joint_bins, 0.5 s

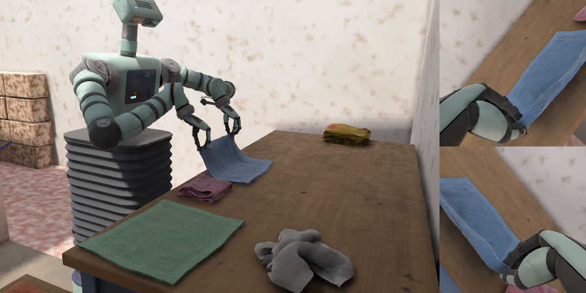R joints 51 44 -43 130 77 -122 107, 444 -113 907, -3 0 -100, 99 12 -3, 3, tips 13 32 105, 18 48 105, 3 48 105. L joints 58 57 -52 132 75 -107 106, 445 141 907, -3 0 -100, -99 11 3, 4, tips 13 -31 105, 18 -46 105, 4 -48 105. Torso joints 220. Base. Camera 1019 -1163 1214, -42 87 -25, 90 43 1

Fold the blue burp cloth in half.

147 118 137 82 151 133 102 5 128 128 128 128 128 128 128 128 128 146 118 133 82 156 136 96 2 128 128 128 128 128 128 128 128 128 127 128 128 128
